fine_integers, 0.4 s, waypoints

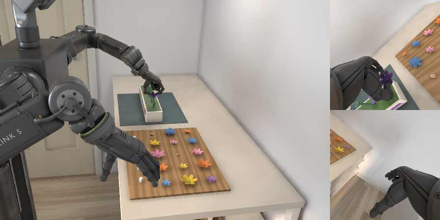R 360 -440 286, 0 0 -100, 100 0 0, 81, tips 13 -10 103, 18 89 104, 3 90 105, -11 90 102, -24 88 86. L 449 317 153, 0 0 -100, -100 -7 0, 16, tips 14 -19 91, 14 -58 92, 5 -37 56, -9 -35 50, -18 -34 46. Base. Camera 376 -924 661, 9 90 -42, 100 -8 4
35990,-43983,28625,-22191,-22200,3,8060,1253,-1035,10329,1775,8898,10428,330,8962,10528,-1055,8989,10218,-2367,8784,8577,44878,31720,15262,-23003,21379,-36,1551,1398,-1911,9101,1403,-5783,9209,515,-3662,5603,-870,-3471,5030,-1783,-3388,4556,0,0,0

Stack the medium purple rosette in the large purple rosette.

36009,-44049,28598,-22198,-22208,7,8060,1252,-1034,10329,1776,8898,10428,330,8961,10529,-1056,8989,10218,-2368,8783,8577,45336,38023,17328,-23228,21146,-6,148,1380,-2210,8949,1451,-5251,9037,513,-3663,5671,-800,-3401,5109,-1739,-3388,4545,2,-2,0
